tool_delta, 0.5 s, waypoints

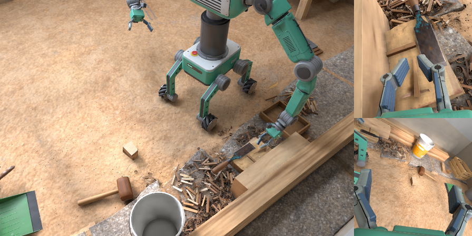R -216 1089 1515, 26 31 -91, -87 -33 -36, 116. L 460 1456 955, -66 64 -40, -52 0 86, 18. Base. Camera 1613, -1 78 62, 100 1 0

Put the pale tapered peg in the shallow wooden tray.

R500500499500500500500 L491494503500500500500 B500500500
